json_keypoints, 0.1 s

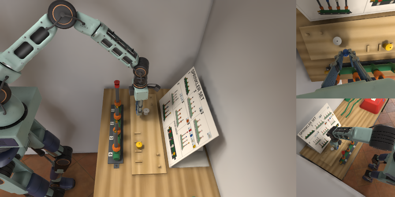R 566 149 75, 0 0 -100, 17 -99 0, 22. Base. Camera 507 -563 912, 10 69 -72, 100 -6 8
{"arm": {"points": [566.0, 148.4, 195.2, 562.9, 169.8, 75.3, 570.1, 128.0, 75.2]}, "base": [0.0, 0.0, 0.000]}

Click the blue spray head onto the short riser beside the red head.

{"arm": {"points": [551.4, 143.0, 242.2, 549.6, 153.1, 122.2, 552.9, 133.3, 122.2]}, "base": [-0.1, -0.1, 0.000]}
